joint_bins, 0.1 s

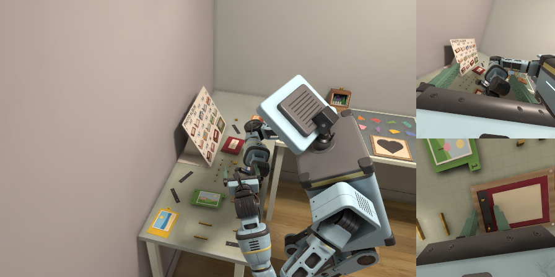R joints 94 28 -88 128 -126 100 105, 378 -81 30, 25 -4 -97, -13 -99 1, 36. L joints 65 35 -19 132 -83 56 -9, 411 57 340, 14 -99 -7, -98 -15 12, 110. Torso joints 402. Base. Camera 418 1006 1222, 10 -78 -61, -99 -13 0

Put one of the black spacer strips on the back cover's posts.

138 129 127 129 140 127 138 159 128 128 128 128 128 128 128 255 128 128 128 128
